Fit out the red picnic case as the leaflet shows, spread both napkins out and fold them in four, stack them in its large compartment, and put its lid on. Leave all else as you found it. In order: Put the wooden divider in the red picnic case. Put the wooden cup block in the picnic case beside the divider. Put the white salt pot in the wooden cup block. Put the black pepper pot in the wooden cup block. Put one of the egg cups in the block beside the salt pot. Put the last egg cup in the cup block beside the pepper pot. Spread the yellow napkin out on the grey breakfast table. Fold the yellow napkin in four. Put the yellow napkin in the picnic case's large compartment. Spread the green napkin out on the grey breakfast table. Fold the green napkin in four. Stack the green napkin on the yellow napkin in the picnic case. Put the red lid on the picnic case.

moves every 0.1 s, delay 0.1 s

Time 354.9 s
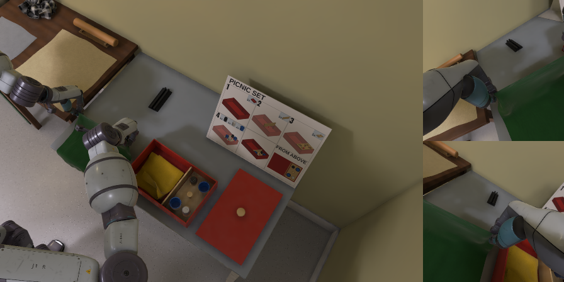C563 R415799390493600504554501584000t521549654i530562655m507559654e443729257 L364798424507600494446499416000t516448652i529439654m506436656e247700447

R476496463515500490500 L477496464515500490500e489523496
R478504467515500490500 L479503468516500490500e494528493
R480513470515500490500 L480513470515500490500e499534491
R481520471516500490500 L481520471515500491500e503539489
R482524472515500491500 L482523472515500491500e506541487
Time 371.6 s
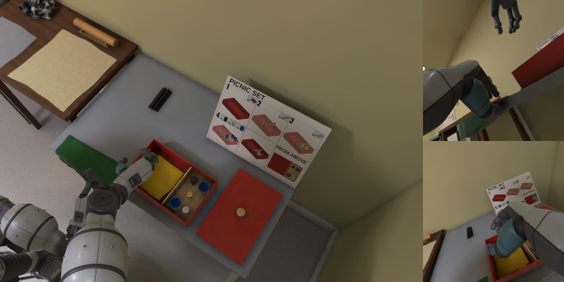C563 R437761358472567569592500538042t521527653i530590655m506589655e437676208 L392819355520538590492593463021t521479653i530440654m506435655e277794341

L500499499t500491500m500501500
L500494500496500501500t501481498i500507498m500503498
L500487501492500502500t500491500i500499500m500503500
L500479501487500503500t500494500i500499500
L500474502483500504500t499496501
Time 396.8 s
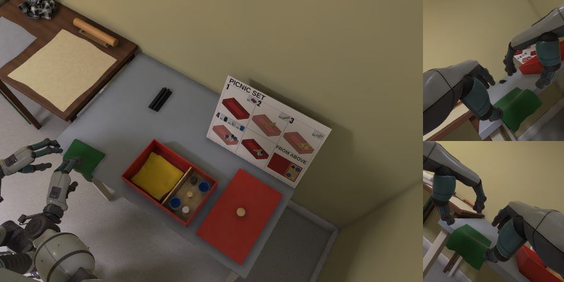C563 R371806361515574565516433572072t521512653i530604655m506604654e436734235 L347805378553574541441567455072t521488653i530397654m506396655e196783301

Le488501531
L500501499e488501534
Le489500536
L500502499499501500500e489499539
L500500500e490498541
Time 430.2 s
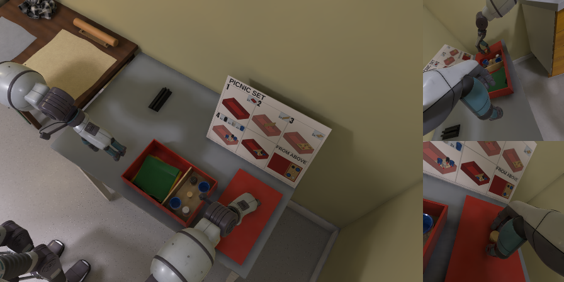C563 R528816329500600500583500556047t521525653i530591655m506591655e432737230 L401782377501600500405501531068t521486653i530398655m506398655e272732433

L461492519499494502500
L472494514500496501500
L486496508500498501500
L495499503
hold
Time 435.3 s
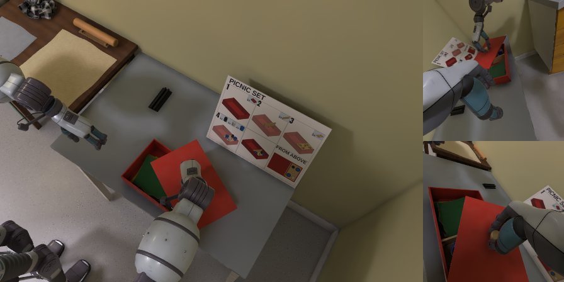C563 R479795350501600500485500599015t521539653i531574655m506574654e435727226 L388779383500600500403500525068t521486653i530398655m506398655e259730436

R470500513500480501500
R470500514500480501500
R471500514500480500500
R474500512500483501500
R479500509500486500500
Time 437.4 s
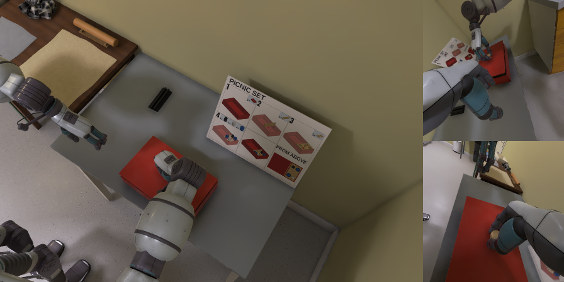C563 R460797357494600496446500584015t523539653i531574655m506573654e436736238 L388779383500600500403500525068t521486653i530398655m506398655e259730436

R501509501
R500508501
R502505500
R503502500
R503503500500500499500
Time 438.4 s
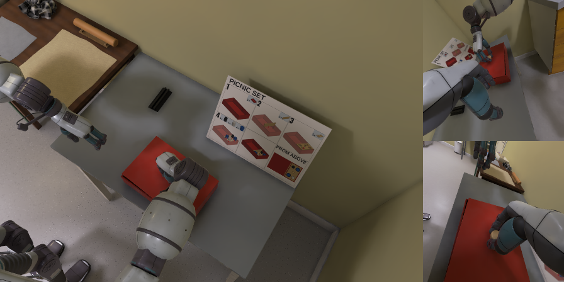C563 R460801357493600496446499584015t523538653i529573655m506572653e435738239 L388779383500600500403500525068t521486653i530398655m506398655e259730436

hold
hold
R500502500
R500500499
R499499499500500500500
R499500498
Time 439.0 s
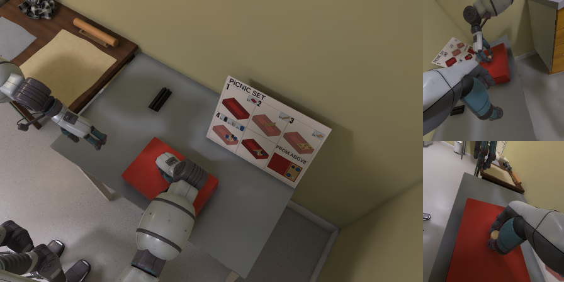C563 R460801357493600496446499584014t523538653i530573654m506572652e435738239 L388779383500600500403500525068t521486653i530398655m506398655e259731436

R499501498
R499503499
R500504500
R500502501
hold
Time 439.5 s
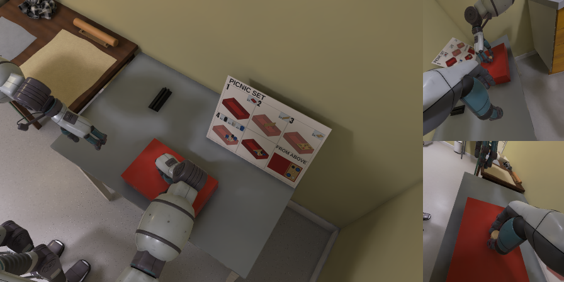C563 R460802357493600496446500584014t522539653i530574655m506573653e435738239 L388779383500600500403500525068t521486653i530398655m506398655e259730436

R500501500
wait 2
R500502500t501508498i500494498m500498499
Rt501500500i500499500m500499500
Rt500499500i500501500m500501500
hold
Rt500499500i500502500m500502500
Rt500498500m500502500
Rt500494500i500506500m500507500
Rt499488500i499513500m500513501
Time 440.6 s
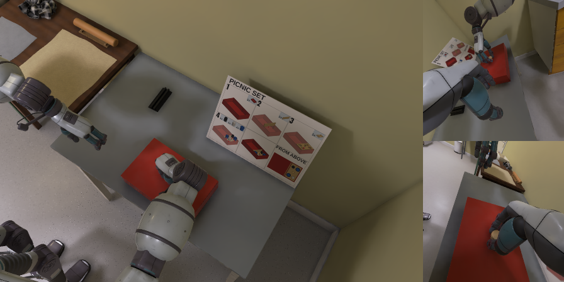C563 R460802357493600496446500584018t523537652i531576654m505575653e435738239 L388779383500600500403500525068t521486653i530398655m506398655e259730436

Rt498485501i499517500m501515501
Rt498486501i499515500m501515502
Ri500507500m501512502
Rt499494500i500498500
Rt500503500i500497500m500501501
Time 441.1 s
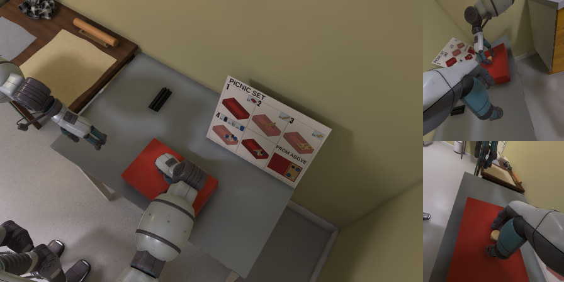C563 R460802357493600496446499584050t521521653i530593654m507591654e434738239 L388779383500600500403500525068t521486653i530398655m506398655e259730436

Rt501506500i500496500m499498501
R500502500i501500500m499501501
Rt501511498i500496499m500499500
Rt501516497i500491498m500496499
Rt501517496i499489498m500495499
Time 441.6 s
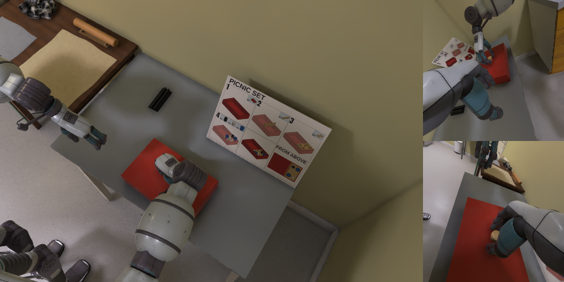C563 R460802357493600497446499584034t522533652i530586653m506589653e434738239 L388779383500600500403500525068t521486653i530398655m506398655e259730436

Rt501512498i500492499m500495500
R500501500t500505499i500497500m500496500
R500495500t500501501i500501501m500498501
R500487501t500499501
R500473500t500498501i500501501m500499501
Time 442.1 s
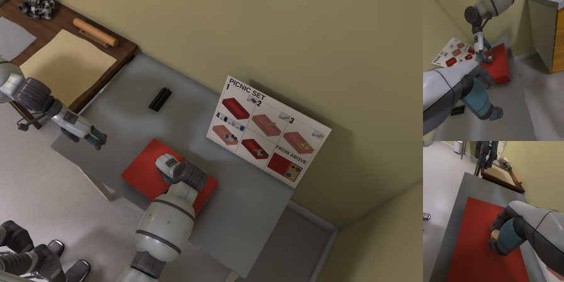C563 R460801356493600496446499584025t522538652i530581653m506585654e435737238 L388779383500600500403500525068t521486653i530398655m506398655e259730436

R500461498
R499458487t499494501i500504501m500502501e508473483
R499464472t499492501i500505501
R499472459t499492501i500506500m500504500
R499478454
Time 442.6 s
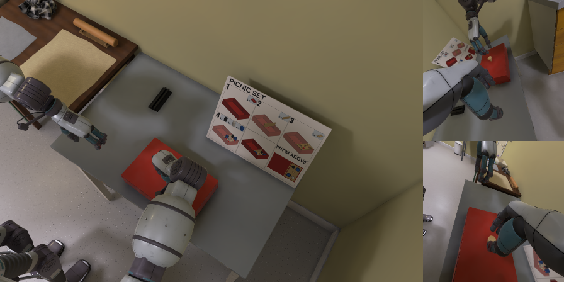C563 R460783347494600496446500584035t521531653i530586655m506586655e438723227 L388779384500600500403500525068t521486653i530398655m506398655e259730436

R499482458t500497500i500502500
R499486467
R499492479
hold
hold
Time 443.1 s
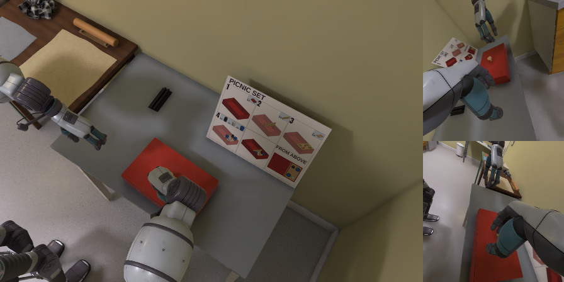C563 R460776333494600497446499584040t521528653i530588655m506588654e437706214 L388779383500600500403500525068t521486653i530398655m506398655e258730436

R500501500
hold
hold
hold
R500500500
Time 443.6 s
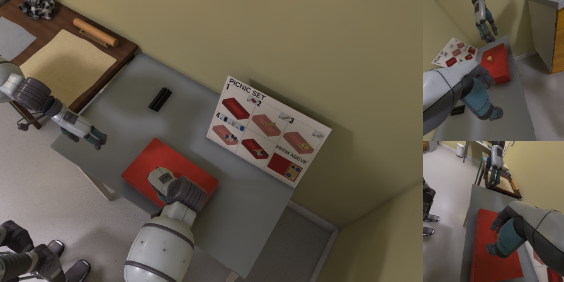C563 R460776333493600496446499584040t521528653i530588655m506588654e437706214 L388779383500600500403500525068t521486653i530398655m506398655e259730436

hold
hold
hold
hold
hold
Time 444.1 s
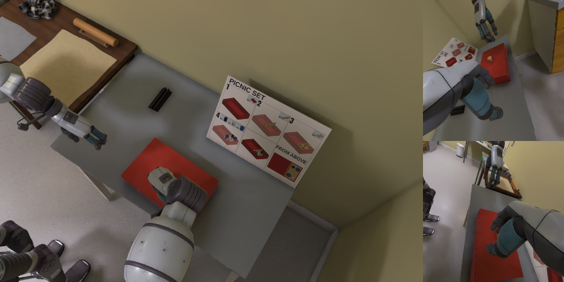C563 R460776333493600496446499584040t521528653i530588655m506588654e437706214 L388779383500600500403500525068t521486653i530398655m506398655e259730436

hold
hold
hold
hold
hold
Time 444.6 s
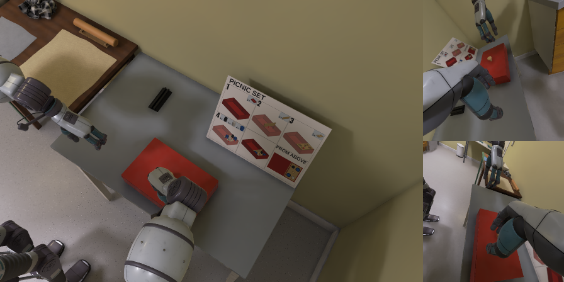C563 R460776333493600496446499584040t521528653i530588655m506588654e437706214 L388779383500600500403500525068t521486653i530398655m506398655e259730436

done
